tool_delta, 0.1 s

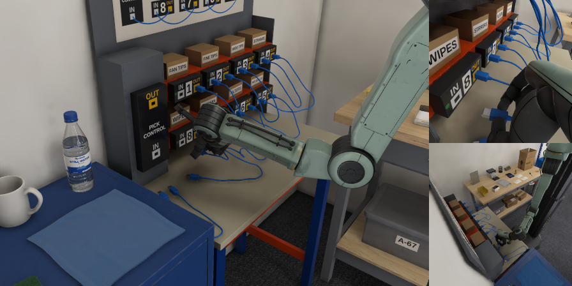R -28 625 1068, -38 88 29, 61 0 79, 4, tips 23 37 129, 25 66 132, 8 54 76, -14 52 67. Base. Camera 714, 1 48 88, 100 -2 0

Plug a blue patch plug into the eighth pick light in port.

R519497505494500510496t501520490i504481487m500499501r500500500 B500500500
